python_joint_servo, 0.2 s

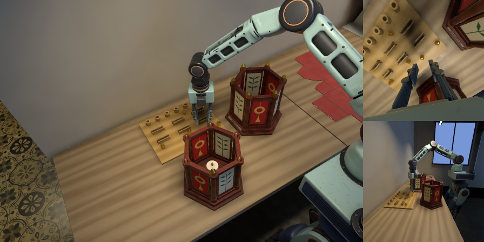R joints 2 61 36 82 -42 50 -102, 567 204 110, -1 0 -100, -51 -86 0, 36. Torso joints 432. Base. Camera -110 579 984, 61 -25 -75, -48 -87 -10
arm.servo_j([0.033, 1.072, 0.628, 1.439, -0.731, 0.880, -1.785])
arm.gripper.move(0.036)
torso.move(0.432)
base.move(0.000, 0.000, 0.000)

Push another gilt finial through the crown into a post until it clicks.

arm.servo_j([0.022, 1.118, 0.604, 1.414, -0.751, 0.843, -1.784])
